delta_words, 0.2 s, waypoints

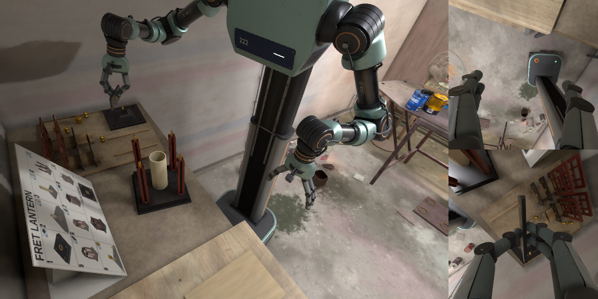R -353 520 844, -17 98 -7, -98 -17 -5, 2, tips 0 -9 145, 12 10 146, -12 10 146. L 277 613 512, 1 100 0, -75 0 66, 126, tips 0 75 145, 12 -74 147, -12 -74 147. Base. Camera 1669, 7 67 74, 99 -11 0

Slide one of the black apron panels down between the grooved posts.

R right 4 up 2 near 1 tipaway 0 close 2t500508496i500495498m500495498 L right 3 down 1 near 1 tipaway 0 B490516552
